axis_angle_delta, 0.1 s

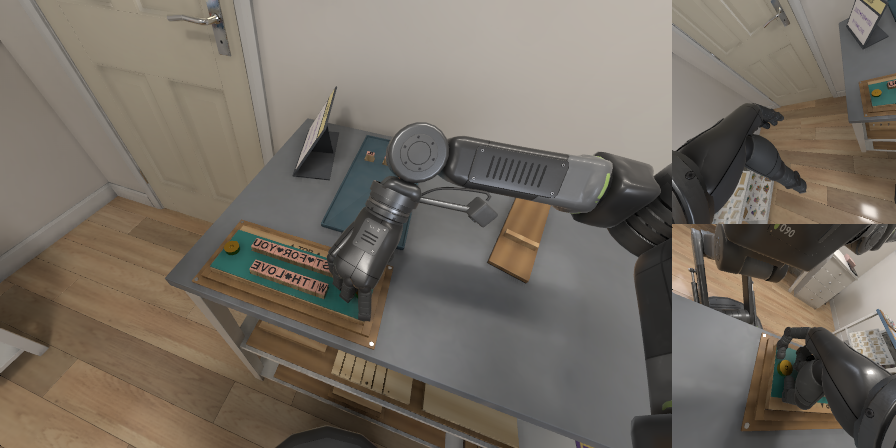R 374 -114 26, 0 0 -100, -69 73 0, 8, tips 4 31 107, 30 62 108, 7 45 70, -10 42 62, -22 41 56. L 385 334 276, 0 0 -100, -100 0 0, 96, tips 15 12 123, 21 -106 124, 4 -106 125, -13 -107 122, -28 -104 102. Base. Head -12 35. Camera 198 -17 406, 64 -17 -75, -20 -98 5

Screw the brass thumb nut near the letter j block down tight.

right position: 0.0 0.0 0.0; gripper: 0.0; thumb: 0.5 0.7 -0.1; index: -0.5 -0.7 -0.2; middle: 0.0 0.0 0.0; ring: 0.0 0.0 0.0; little: 0.1 0.0 -0.1
left position: 0.0 0.0 0.0
base: 0.0 0.0 0.0
head: 0.1 -0.1
